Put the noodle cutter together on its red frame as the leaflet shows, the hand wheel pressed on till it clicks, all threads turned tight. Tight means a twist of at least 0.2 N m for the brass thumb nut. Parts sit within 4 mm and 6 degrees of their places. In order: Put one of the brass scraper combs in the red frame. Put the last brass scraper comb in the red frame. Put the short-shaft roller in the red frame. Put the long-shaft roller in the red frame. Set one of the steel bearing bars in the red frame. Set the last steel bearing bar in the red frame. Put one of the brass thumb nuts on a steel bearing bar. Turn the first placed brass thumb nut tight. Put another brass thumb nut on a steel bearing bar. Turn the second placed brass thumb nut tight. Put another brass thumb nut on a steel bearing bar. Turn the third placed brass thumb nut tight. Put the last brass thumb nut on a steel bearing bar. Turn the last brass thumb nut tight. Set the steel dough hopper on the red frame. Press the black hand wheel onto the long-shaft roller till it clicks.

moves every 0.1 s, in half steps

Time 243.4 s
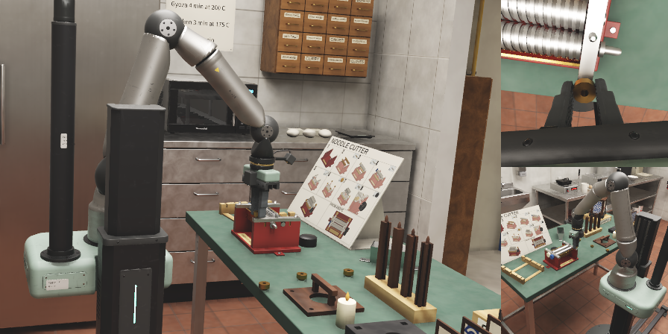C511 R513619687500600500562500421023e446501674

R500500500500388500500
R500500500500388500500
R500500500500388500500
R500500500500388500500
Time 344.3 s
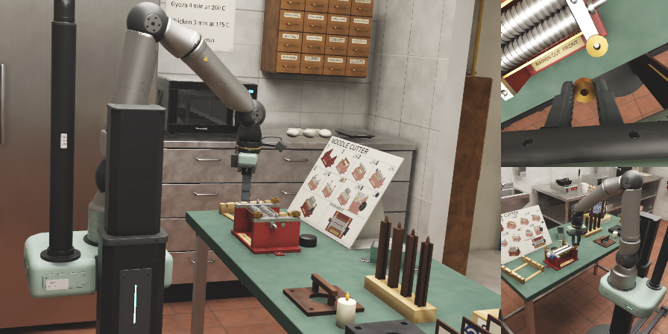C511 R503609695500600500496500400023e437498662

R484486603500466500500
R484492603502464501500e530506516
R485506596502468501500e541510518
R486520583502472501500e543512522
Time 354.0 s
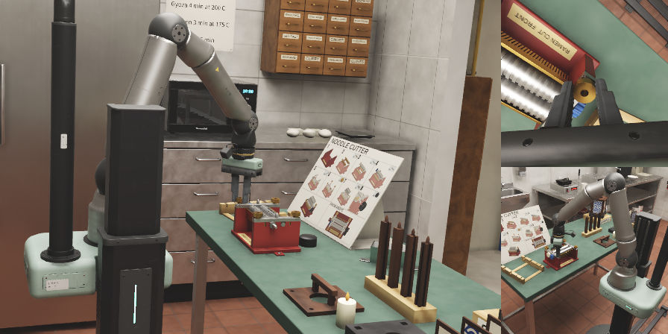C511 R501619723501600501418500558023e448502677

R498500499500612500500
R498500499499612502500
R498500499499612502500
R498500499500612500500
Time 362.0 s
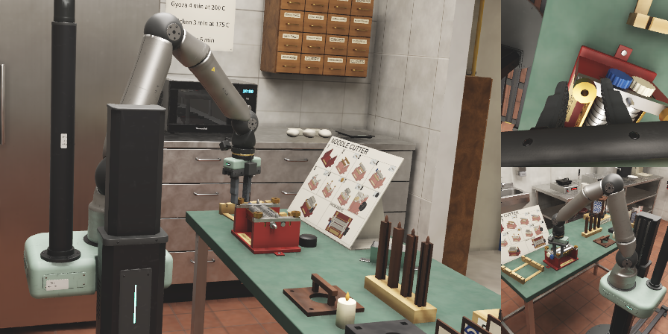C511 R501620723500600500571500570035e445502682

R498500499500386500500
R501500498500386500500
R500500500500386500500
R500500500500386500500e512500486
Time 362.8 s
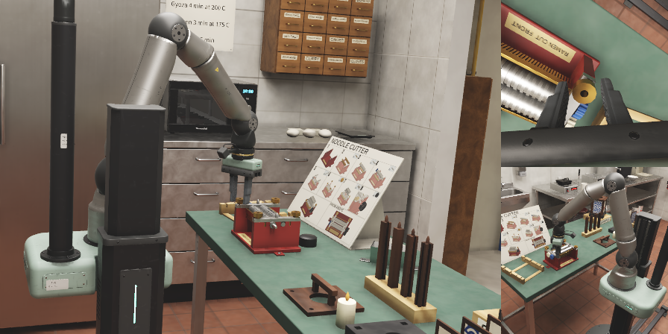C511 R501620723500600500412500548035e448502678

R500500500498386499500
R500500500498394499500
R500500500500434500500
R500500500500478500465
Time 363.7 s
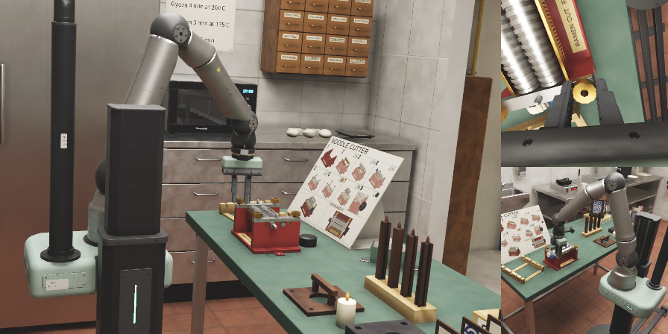C511 R501620723501600500401501488024e449502676

R500500500500592500500
R500500500500610500500e497500505
R500500500500614500500
R500500500500614500500
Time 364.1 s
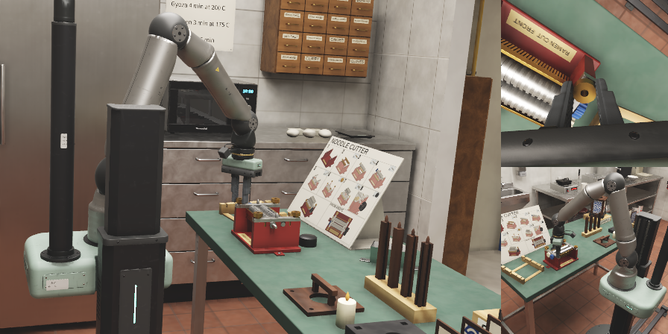C511 R501620723501600500422501563024e448502678

R500500500500614500500
R500500500500614500500
R500500500500614500500
R500500500500614500500
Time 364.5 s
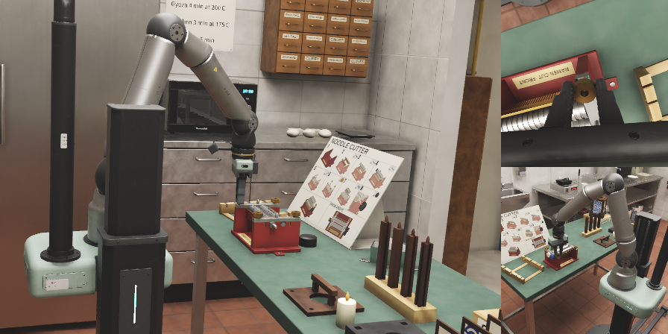C511 R501620723500600499499501600024e447502680

R500500500500616500500
R498500499500616500500
R498500499500614500500e495500504
R498500499500614500500
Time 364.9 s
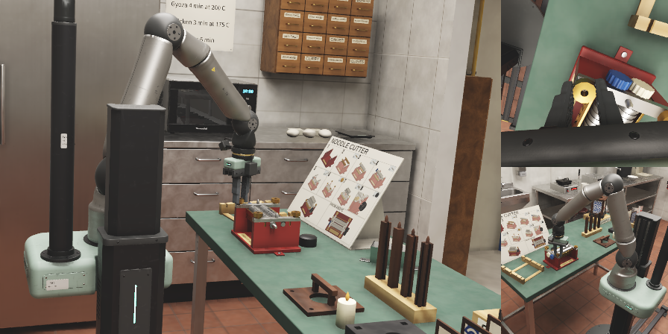C511 R501620723500600500577501564023e445502682

R498500499500614500500
R498500499500614500500
R498500499500614500500
R498500499500614500500
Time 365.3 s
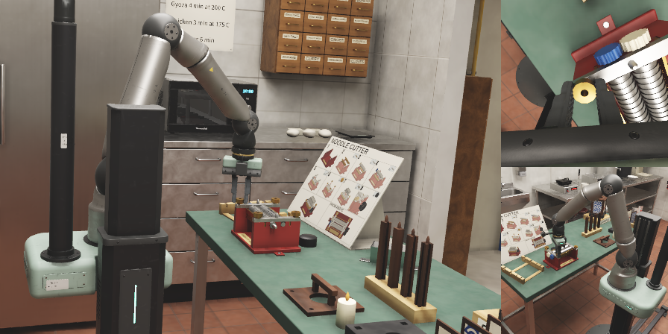C511 R501620723500600500598500482023e443503685

R498500499500606500500
R498500499500564500500
R498500499500522500500
hold
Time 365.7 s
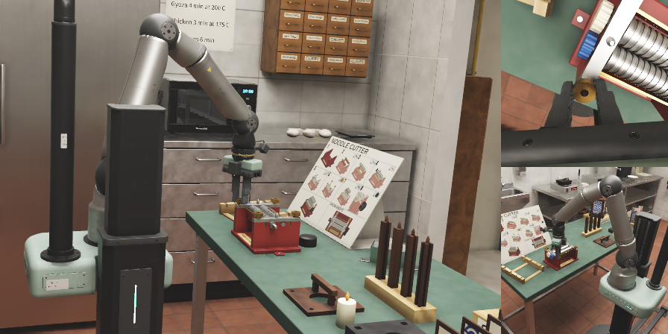C511 R501620723500600500577500436023e441503687

hold
R498500499500450500512
R498500499500402500500e511498484
R498500499500386500500
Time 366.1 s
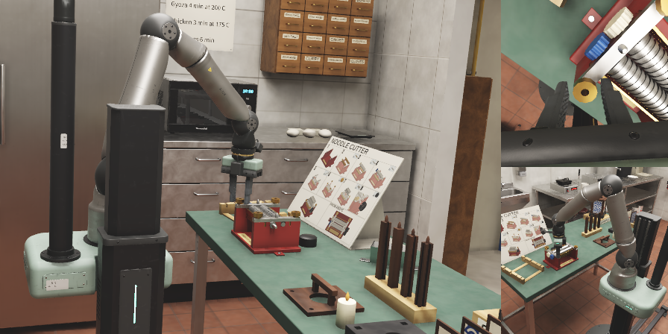C511 R500620723500600500590500457035e443503685

R501500498498384499500
R500500500498384499500
R500500500500386500500
R500500500500386500500
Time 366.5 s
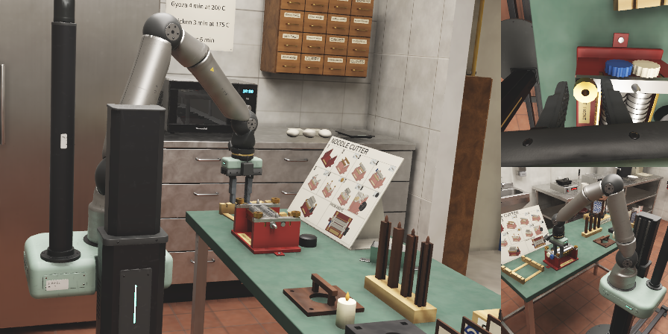C511 R501620723500600499585500553035e444502683

R500500500500386500500
R500500500500386500500
R500500500500386500500
R500500500499386502500e515500486
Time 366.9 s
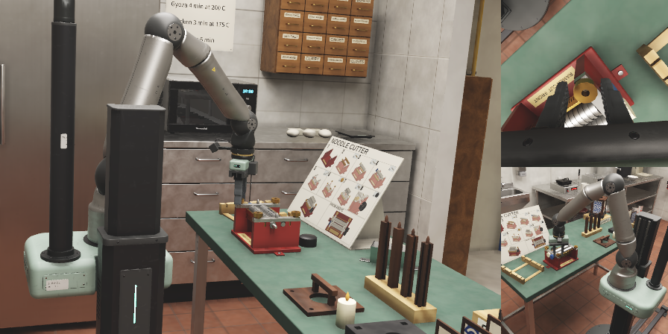C511 R500620723501600500513500599035e446502681

R500500500499386502500
R502500501500386500500
R499500502500386500500
R500500500500386500500
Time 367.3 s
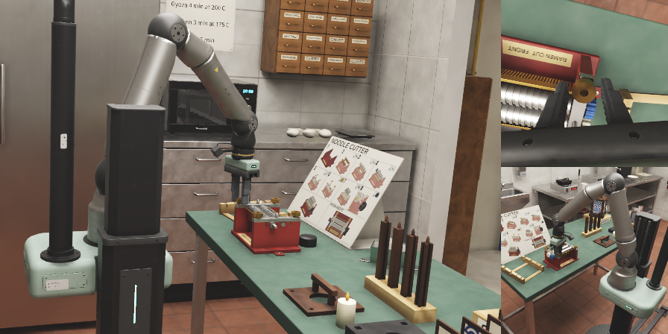C511 R500620723500600500432500573035e448502678

R500500500500386500500
R500500500500386500500
R500500500500394500500
R500500500500436500500
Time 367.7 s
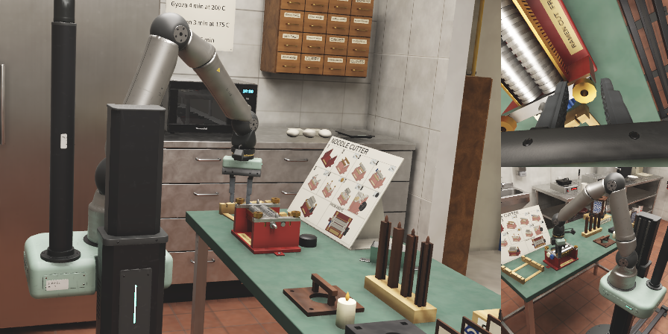C511 R501620723500600500400500497035e450502676

R500500500500478500465
hold
hold
hold
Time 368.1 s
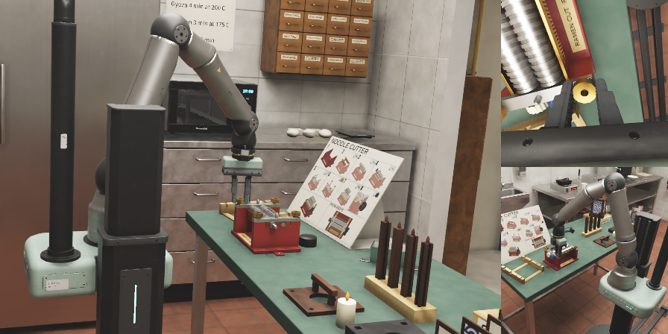C511 R501620723500600500401500487023e450502676

R498500499500510500500
R498500499500550500500
R498500499500592500500
R498500499500610500500
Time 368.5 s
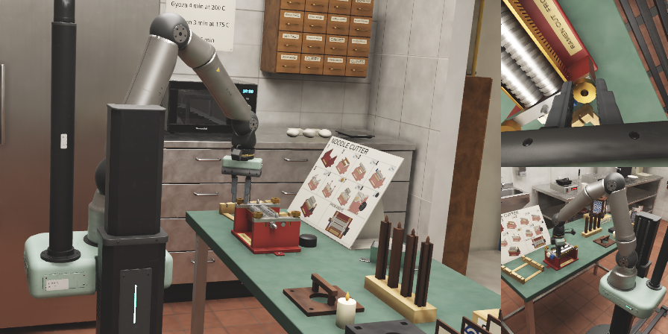C511 R501620723500600501403500524023e449502677

R498500499500614500500
R498500499500616500500e497500505
R498500499500616500500
R500500500500616500500
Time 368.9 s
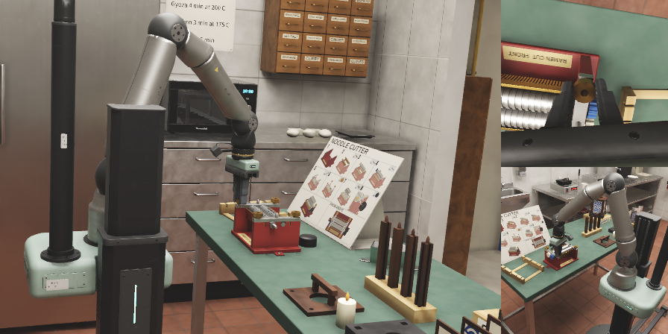C511 R501620723501600500456500590023e448502679

R498500499500616500500
R498500499500614500500
R498500499500614500500
R498500499500614500500
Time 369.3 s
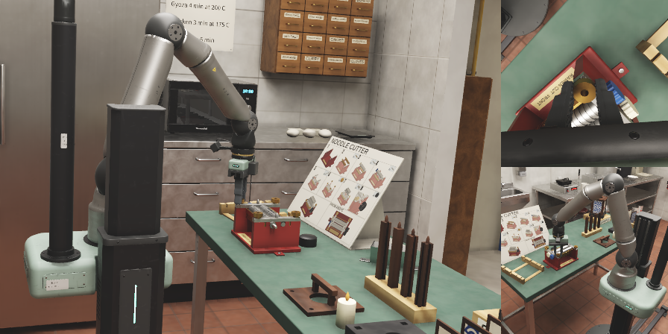C511 R501620723500600500542500591023e446502681

R498500499500614500500
R498500499500614500500
R498500499500614500500e495500507
R498500499500616500500
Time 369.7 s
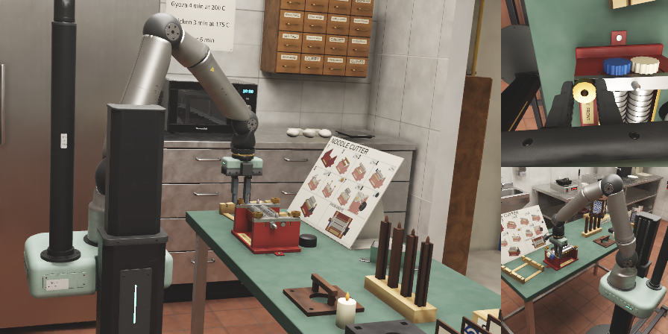C511 R501620723500600499597500526023e444503684

R498500499500616500500
R498500499500614500500
R498500499500606500500
R498500499500566500500
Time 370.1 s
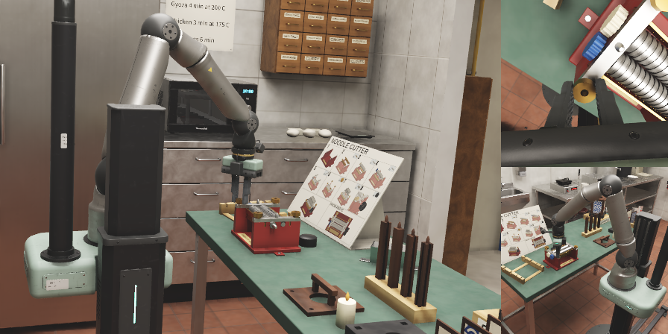C511 R501620723500600500583500444023e442503687

hold
hold
R498500499500500500500
hold
R498500499500492500512
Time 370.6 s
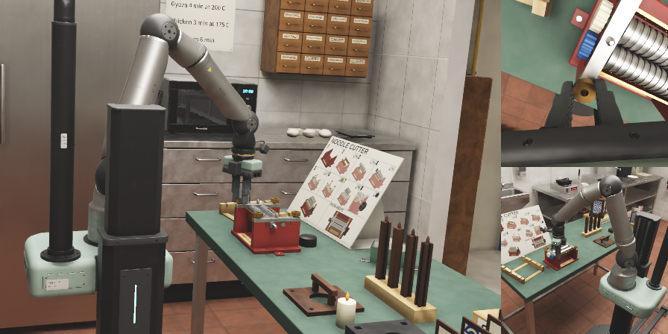C511 R501620723500600500576500436023e442503687

R498500499500450500500
R498500499500406500500
R501500498501388498500
R500500500500386500500
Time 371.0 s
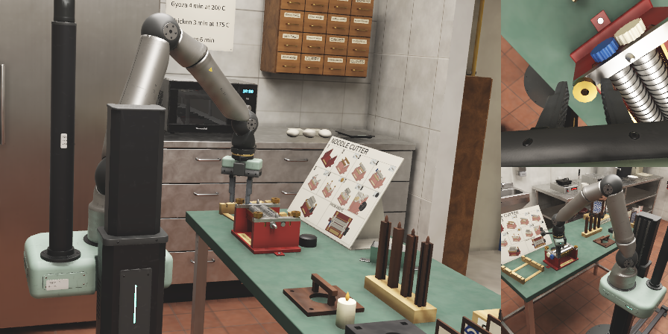C511 R500620723500600500599500489035e443503685

R500500500500386500500e514500483
R502500501502386501500
R501500498502386501500
R499500502500386500500
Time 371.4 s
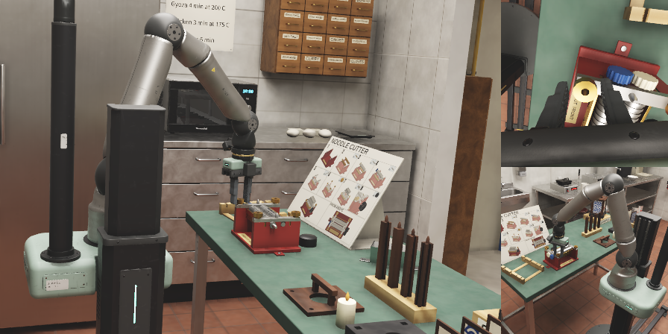C511 R501620723500600500579500562035e445502682

R500500500500386500500
R500500500500386500500
R500500500500386500500
R500500500500386500500
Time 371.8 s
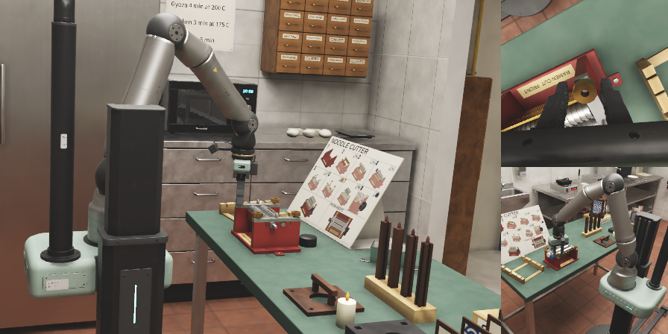C511 R500620723500600500492500600035e447502680

R500500500500386500500
R500500500500386500500
R500500500500386500500
R500500500500386500500e512500486
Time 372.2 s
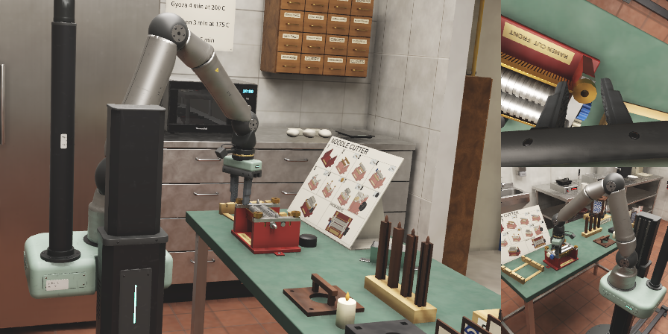C511 R501620723500600500425500566035e448502678

R500500500500386500500
R500500500500394500500
R499500502500434500500
R500500500500478500465
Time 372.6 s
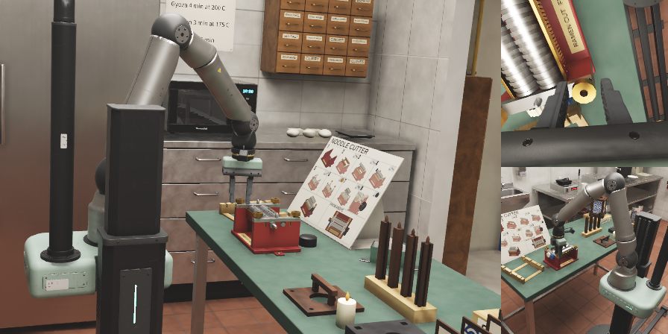C511 R500620723500600500400500491035e450502676

hold
hold
hold
R498500499500508500500
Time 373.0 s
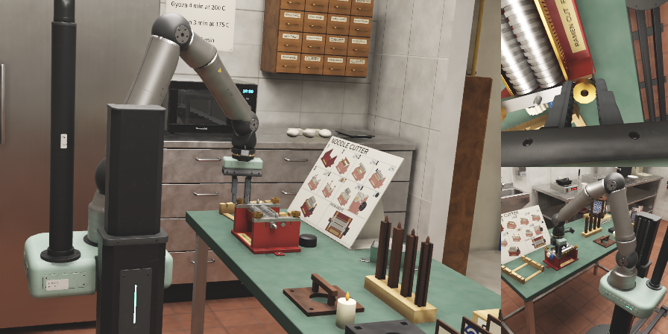C511 R501620723500600500401500488023e450502676

R498500499500550500500
R498500499500592500500
R498500499500612500500
R498500499500616500500
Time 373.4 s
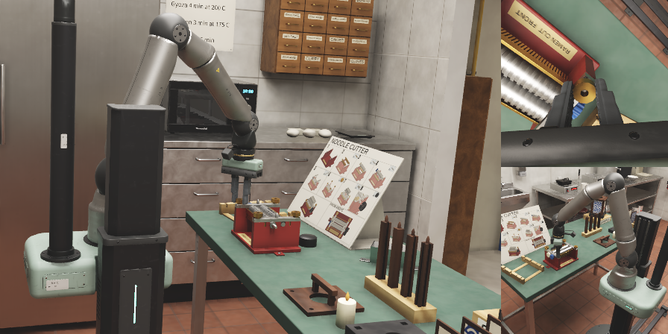C511 R501620723500600500416500554023e449502678

R498500499500616500500
R498500499500616500500
R500500500500616500500
R500500500500616500500e497500505
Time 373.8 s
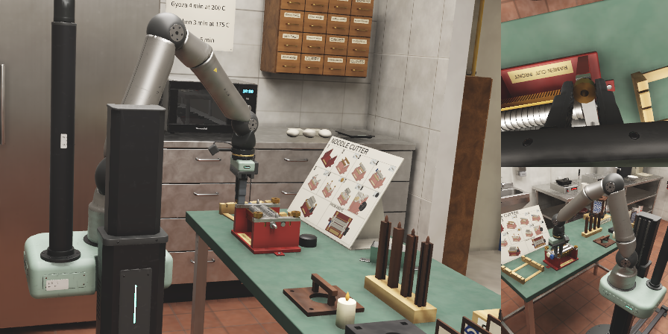C511 R501620723500600500488500599023e447502680

R498500499500616500500
R498500499500610500500
R498500499500592500500
R498500499500572500500
